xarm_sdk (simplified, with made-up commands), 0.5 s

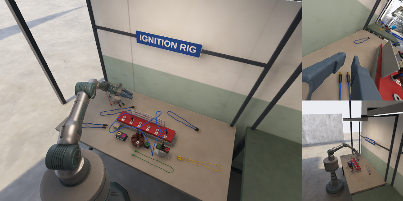R 730 -209 146, -2 -90 -43, -100 -1 8, 20. Base. Camera -305 -443 1179, 70 4 -71, 7 -100 2
arm.set_servo_cartesian([730.4, -208.5, 146.1, 169.3, -63.9, -79.6])
arm.set_gripper_position(191)
base.move(0.0, 0.0, 0.0)

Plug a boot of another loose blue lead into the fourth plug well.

arm.set_servo_cartesian([732.6, -209.7, 61.5, 167.9, -67.5, -77.1])
base.move(0.0, 0.2, 0.0)
